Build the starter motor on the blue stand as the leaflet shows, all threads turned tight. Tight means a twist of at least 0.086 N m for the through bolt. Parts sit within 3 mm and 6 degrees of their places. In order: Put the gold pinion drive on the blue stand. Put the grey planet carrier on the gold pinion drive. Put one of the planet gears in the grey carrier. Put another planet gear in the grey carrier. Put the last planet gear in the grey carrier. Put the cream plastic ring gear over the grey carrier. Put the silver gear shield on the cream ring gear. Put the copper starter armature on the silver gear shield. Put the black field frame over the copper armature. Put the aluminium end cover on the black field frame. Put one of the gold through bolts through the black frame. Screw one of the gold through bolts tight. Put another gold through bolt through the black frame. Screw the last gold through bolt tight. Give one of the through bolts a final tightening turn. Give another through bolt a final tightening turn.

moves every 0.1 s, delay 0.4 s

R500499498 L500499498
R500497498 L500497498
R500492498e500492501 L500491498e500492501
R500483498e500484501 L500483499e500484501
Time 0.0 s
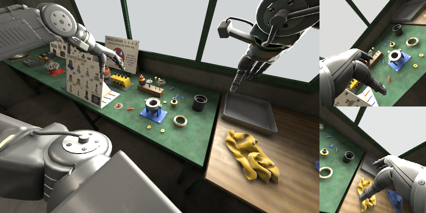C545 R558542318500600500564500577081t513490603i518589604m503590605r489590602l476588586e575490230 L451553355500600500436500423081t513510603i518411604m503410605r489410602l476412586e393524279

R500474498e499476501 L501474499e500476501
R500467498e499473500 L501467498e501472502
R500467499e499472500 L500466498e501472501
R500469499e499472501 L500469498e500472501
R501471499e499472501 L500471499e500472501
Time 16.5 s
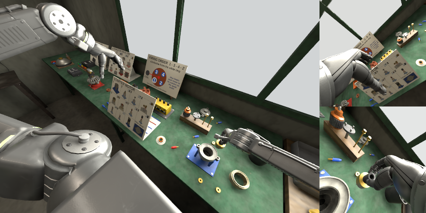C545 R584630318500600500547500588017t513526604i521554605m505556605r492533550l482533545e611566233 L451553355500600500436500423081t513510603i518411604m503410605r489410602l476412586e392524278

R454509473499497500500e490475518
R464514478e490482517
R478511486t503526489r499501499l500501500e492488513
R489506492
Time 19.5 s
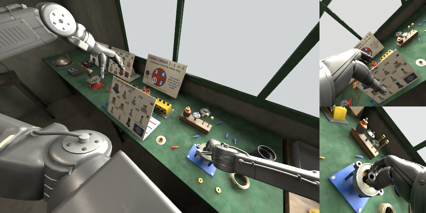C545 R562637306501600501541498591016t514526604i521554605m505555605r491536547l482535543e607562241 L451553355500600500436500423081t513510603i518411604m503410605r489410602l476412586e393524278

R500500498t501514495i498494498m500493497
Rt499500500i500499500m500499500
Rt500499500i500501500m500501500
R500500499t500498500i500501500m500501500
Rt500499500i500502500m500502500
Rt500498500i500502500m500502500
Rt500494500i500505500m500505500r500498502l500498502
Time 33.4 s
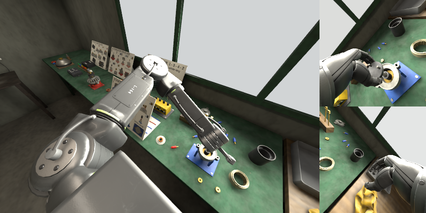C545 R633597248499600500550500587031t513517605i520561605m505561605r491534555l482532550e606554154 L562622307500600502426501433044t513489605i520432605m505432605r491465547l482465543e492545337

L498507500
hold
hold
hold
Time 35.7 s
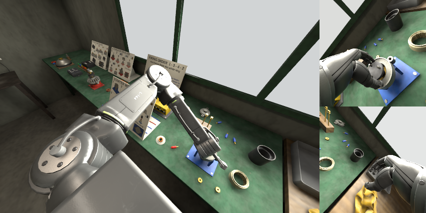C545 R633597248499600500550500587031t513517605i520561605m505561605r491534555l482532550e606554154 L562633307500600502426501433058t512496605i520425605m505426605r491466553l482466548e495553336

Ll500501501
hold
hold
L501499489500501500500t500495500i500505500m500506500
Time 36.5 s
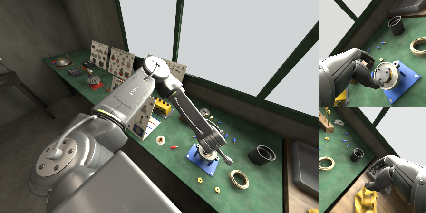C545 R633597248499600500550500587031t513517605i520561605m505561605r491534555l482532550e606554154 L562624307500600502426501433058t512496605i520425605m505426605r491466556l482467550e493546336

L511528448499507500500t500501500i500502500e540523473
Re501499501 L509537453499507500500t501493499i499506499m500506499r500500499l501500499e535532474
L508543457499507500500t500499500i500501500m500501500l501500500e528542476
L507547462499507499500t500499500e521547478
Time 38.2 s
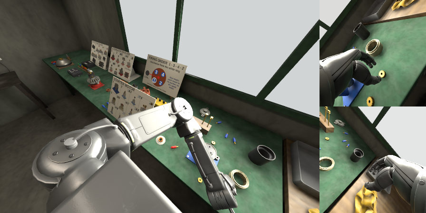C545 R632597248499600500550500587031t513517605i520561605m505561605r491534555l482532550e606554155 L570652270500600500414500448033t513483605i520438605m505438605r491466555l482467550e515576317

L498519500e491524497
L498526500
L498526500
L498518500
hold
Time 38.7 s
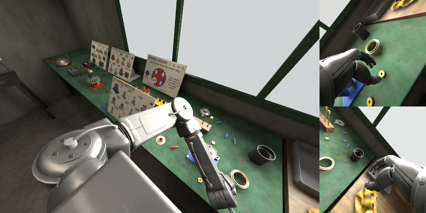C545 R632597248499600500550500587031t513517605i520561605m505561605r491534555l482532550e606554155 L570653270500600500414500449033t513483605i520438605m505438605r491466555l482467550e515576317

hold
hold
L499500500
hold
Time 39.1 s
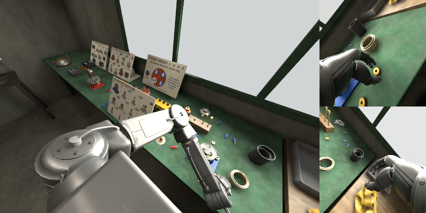C545 R633597248499600500550500587031t513517605i520561605m505561605r491534555l482532550e606554155 L570661270500600501414500449033t513483605i520438605m505438605r491466555l482467550e513584316

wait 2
Lt500494500i500506500m500506500
Lt500488500i500511500m500511500
Lt500495499i500502499m500502499
Lt501491498i499504499m500504499r500500499l500500498
Lt500500499i500504500m500504500r500500501l499500500
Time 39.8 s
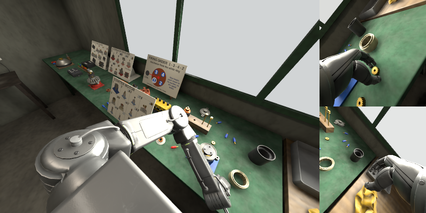C545 R632597248499600500550500587031t513517605i520561605m505561605r491534555l482532550e606554155 L570662270500600500414500449033t513483605i520438605m505438605r491466555l482467550e512585315

Lt500496500i500504500m500504500r500499500l500499500
Lt500491498i500505499m500505498r500499498l500500499
Lt501484495i499505498m499505497r500500497
L499493500r500500498l501500498
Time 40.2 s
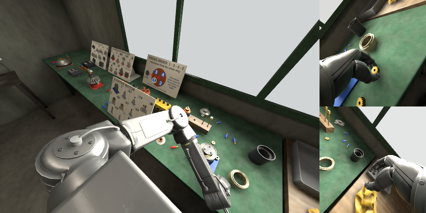C545 R633597248499600500550500587031t513517605i520561605m505561605r491534555l482532550e606554155 L570662270500600500414500449017t513474604i520445605m505445605r491466555l482467549e512585315

L499482501i499507498m500507497r500500498l501499498
L498468507500498500500t501487496r500500498
L497455515500494500500m500508497r500500498l500500498e496474518
L496446523500491500500r500500498l500500498e497461521
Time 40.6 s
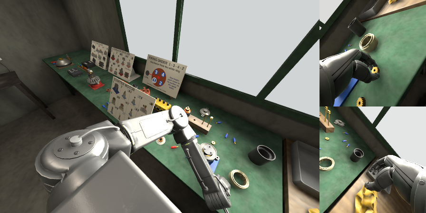C545 R633597248499600500550500587031t513517605i520561605m505561605r491534555l482532550e606554155 L570662270500600500414500449014t513473604i520447605m505447605r492466553l482467548e512585315

L495442528500489500500e501441521
L495441531500489500500t502487496r500500498l500500498e503427517
Re500500500 L494442534500488500500e502417511
L493447539500487501500e493424511
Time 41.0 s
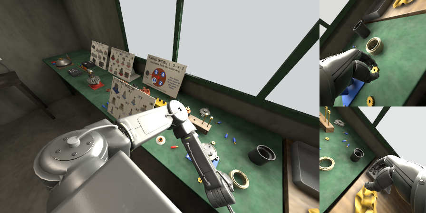C545 R632597248499600500550500587031t513517605i520561605m505561605r491534555l482532550e606554155 L570652273500600500416500446014t513473604i520447605m505447605r492466551l482466546e512580319

L492454547500486501500r500499498l500499499e482441513
L491467554500486501500e473462517
L491482559500486500500e469477519
L491495555500488500500e477484513
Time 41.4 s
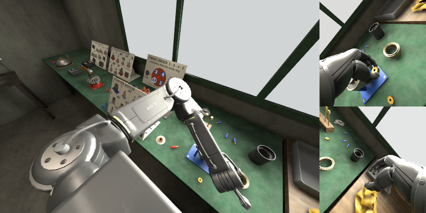C545 R632597248499600500550500587031t513517605i520561605m505561605r491534555l482532550e605554154 L569633283501600500423501436014t513473604i520447605m505447605r492466549l482466544e512560324

L493503546500490500500e484487508
L495505532
L497504517501497500500
L498501508
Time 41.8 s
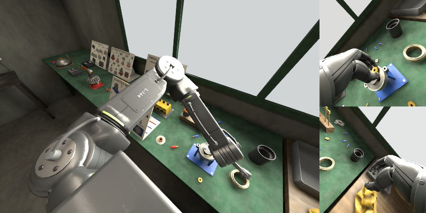C545 R633596248499600500550500587031t513517605i520561605m505561605r491534555l482532550e606554155 L566623300500600500434500425014t513473604i520447605m505447605r492465547l482465543e505544330

hold
hold
hold
hold
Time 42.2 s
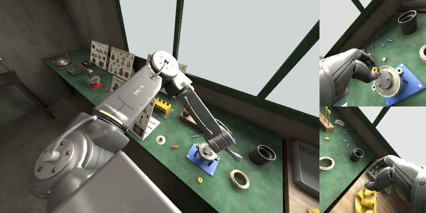C545 R633597248499600500550500587031t513517605i520561605m505561605r491534555l482532550e605554154 L565625310500600500439500421014t513473604i520447605m505447605r492465547l482465543e500541332

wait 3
L497502499
L496506498
L496510498
L497512499
L498513500
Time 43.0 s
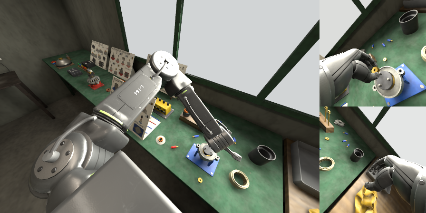C545 R633597248499600500550500587031t513517605i520561605m505561605r491534555l482532550e606554154 L565625310500600500439500421014t513473604i520447605m505447605r492465547l482465543e500541332

L498513500
L498509500
hold
hold
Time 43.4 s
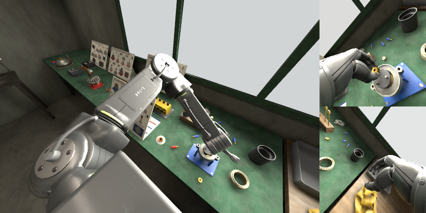C545 R633597248499600500550500587031t513517605i520561605m505561605r491534555l482532550e606554154 L564628310500600500439500421014t513473604i520447605m505447605r492465547l482465543e500543332

L499500500
Lt500487496i498507498m500506498r500499499l500499499
hold
hold
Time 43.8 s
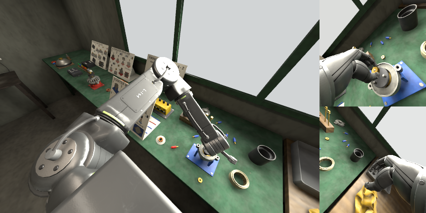C545 R633597248499600500550500587031t513517605i520561605m505561605r491534555l482532550e606554154 L564631310500600500439500421014t513473604i520447605m505447605r492465547l482465543e501546332

Lt500493498i499504499m500503499
Lt501500500i501500500m500501500r500501501l500501501
Lt501501500i501499500m500499500
Lt500501500i500498500m500498500
Lt500502500i500498500m500498500
Lt500503500i500497500m500497500
Li500497500m500497500
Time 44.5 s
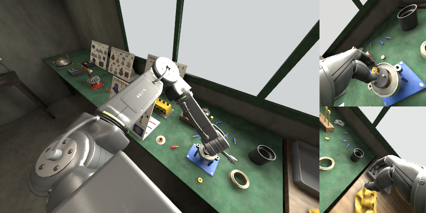C545 R633597248499600500550500587031t513517605i520561605m505561605r491534555l482532550e606554154 L564631310500600500439500421015t513474604i520447605m505447605r492465547l481465542e501546332

Lt500503500r500500502l500500501
Lr500501503l501502503
Ll501501504
L499496500r500501505
L499490500l500500502
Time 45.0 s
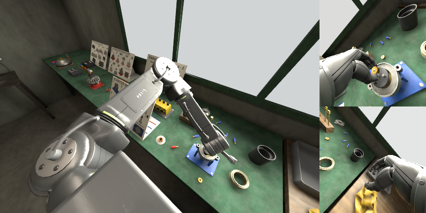C545 R633597248499600500550500587031t513517605i520561605m505561605r491534555l482532550e606554154 L564631310500600500439500421022t513477604i520443605m505443605r492465548l481465543e501546332

L498483500e497487500
L498478499r500500502l500500501e497483499
L498479499l500500501
Ll500500501
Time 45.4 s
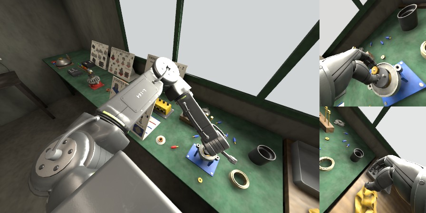C545 R633597248499600500550500587031t513517605i520561605m505561605r491534555l482532550e606554154 L564631310500600500439500421025t513479604i520442605m505442605r492466551l482467547e501546332

Ll500500501
L499498500l501500502
hold
hold
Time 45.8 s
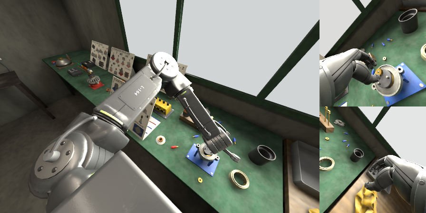C545 R633597248499600500550500587031t513517605i520561605m505561605r491534555l482532550e606554154 L564625310500600500439501421025t513479604i520442605m505442605r492467555l482467548e500541332

L494499488500504500500t499504500i500496500m500496500
L488499475500510500500
L481500458500516500500e504498498
L476501447500521500500t500502500e509499494
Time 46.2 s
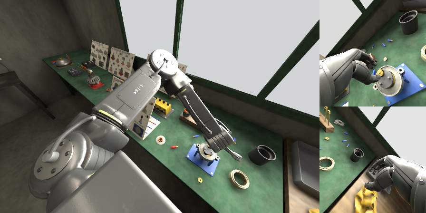C545 R633597248499600500550500587031t513517605i520561605m505561605r491534555l482532550e606554154 L564623310500600500439500421025t513479604i520442605m505442605r492467555l482467550e499540332

L474508442499523500500e513504493
L474517443499525500500e516513492
L479529455499526500500e512525496
L485539468499526500500e503541502
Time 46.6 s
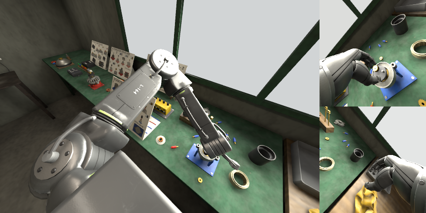C545 R633597248499600500550500587031t513517605i520561605m505561605r491534555l482532550e606554154 L561623302500600501431501428032t512483604i520438605m505438605r492467555l482467550e500540332

L490550481500526500500e490556509
L493557488500525500500e486559509
L494555493500522500500e484554506
L496545495500517500500e485543504
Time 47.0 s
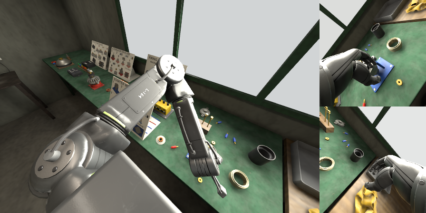C545 R633597248499600500550500587031t513517605i520561605m505561605r491534555l482532550e606554155 L554629285500600500414501450033t512483604i520438605m505438605r492467555l482467550e504543330

L497529497e486532503
L498515499500505500500e487522503
Le489514503
hold
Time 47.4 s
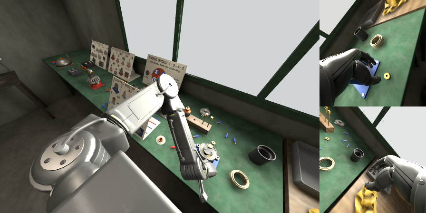C545 R633597248499600500550500587031t513517605i520561605m505561605r491534555l482532550e606554154 L552647280500600500403500474033t512483604i520438605m505438605r492467555l482467550e502560332

hold
hold
hold
hold
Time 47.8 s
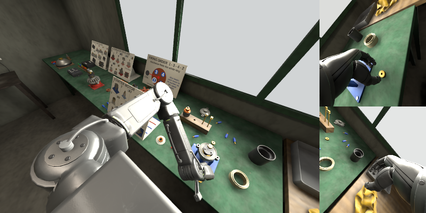C545 R633597248499600500550500587031t513517605i520561605m505561605r491534555l482532550e606554154 L552652280500600500402500481033t512483604i520438605m505438605r492467555l482467550e498569333

L499510500
L499520499e492524497
L499527499e488532496
L498526500
L498518500500500499500
hold
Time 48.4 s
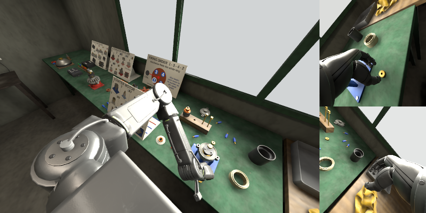C545 R633597248499600500550500587031t513517605i520561605m505561605r491534555l482532550e606554155 L552653280500600500402500481033t512483604i520438605m505438605r492467555l482467550e497570333

L499503500
hold
hold
hold
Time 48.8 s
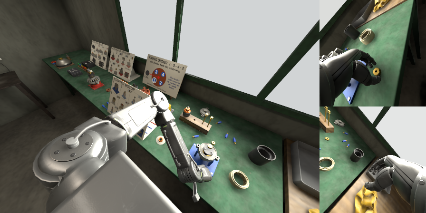C545 R633597248499600500550500587031t513517605i520561605m505561605r491534555l482532550e606554154 L552661280500600500402500481033t512483604i520438605m505438605r492467555l482467550e494579331

Lt500495500i500506500m500506500
Lt500489500i500511500m500511500
Lt500497500i499502500m500501500l500500499
Lt501492499i499503499m500503499r500499499l500500498
Lt500498500i500504500m500504500r500499500l500501500
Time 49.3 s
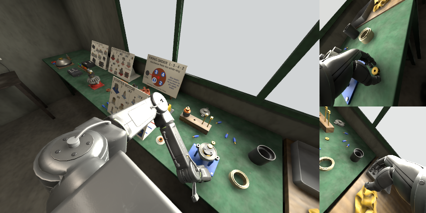C545 R633597248499600500550500587031t513517605i520561605m505561605r491534555l482532550e606554154 L552662280500600500402500481033t512483604i520438605m505438605r492467555l482467550e493580331

Li500505500m500505500
Lt500503500i500499500m500505500l500500501
Lt500496499i499500499m500501499
Lt501489497i499503499m500502498r500500498l500500498
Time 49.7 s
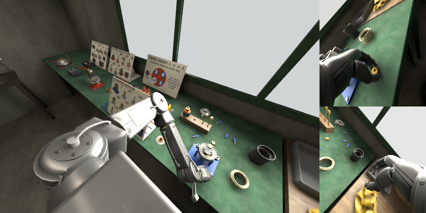C545 R633597248499600500550500587031t513517605i520561605m505561605r491534555l482532550e606554155 L552662280500600500402500481021t513477604i520444605m505443605r492467555l482467550e493580331

Lt501488497i500505499l501500498
L499493500t501492498i500504499r500500497
L499481500t501492498i499505499m500504499l501500498
L500465501500499500500r500500498l500500498e501477508
